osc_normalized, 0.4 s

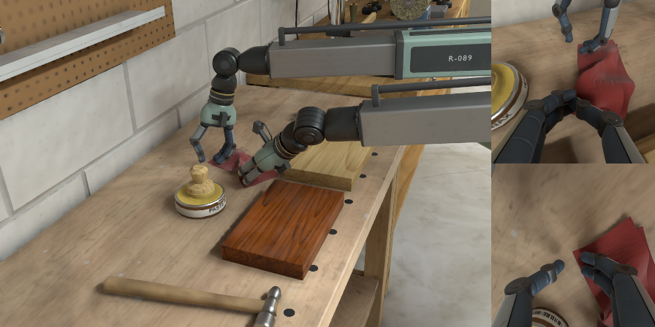R 688 -515 22, 25 -1 -97, -97 0 -25, 24, tips 0 -22 145, 12 19 146, -12 19 146. L 635 -383 23, 34 -63 -70, -91 -41 -7, 0, tips 0 1 144, 12 -4 146, -12 -3 145. Camera 969 613 615, -28 -84 -47, -94 34 -5

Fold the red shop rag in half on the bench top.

[0.030, -0.064, 0.001, 0.000, 0.000, 0.000, 0.60, 0.000, 0.000, 0.000, 0.000, 0.000, 0.000, 0.000, 0.010, 0.006, 0.000, 0.000, 0.000, 0.000, 0.000, 0.000, 1.00, 0.000, 0.000, 0.000, 0.000, 0.000, 0.000, 0.000, 0.000, 0.000]
